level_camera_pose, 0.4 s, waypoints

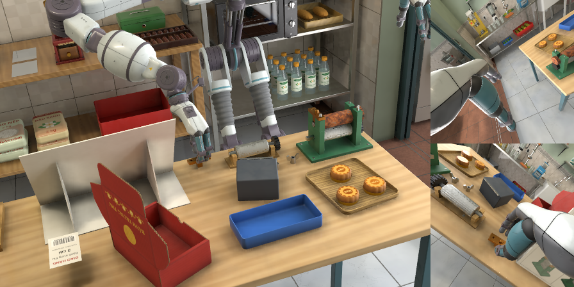R -128 907 1466, 0 100 0, 44 0 -90, 38, tips 22 28 153, 29 86 154, 6 86 155. L 611 660 1761, 0 100 0, -32 0 95, 119, tips 21 14 152, 30 -130 154, 6 -130 154. Base. Camera 959, -4 51 86, 100 9 0
R468727616500600500544500410038t500500500i500500500m500500500 L653665690500600500468500595119t500500500i500500500m500500500 B500500500

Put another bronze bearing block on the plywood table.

R470703617500600500563500422037t500501500i500501500m500501500
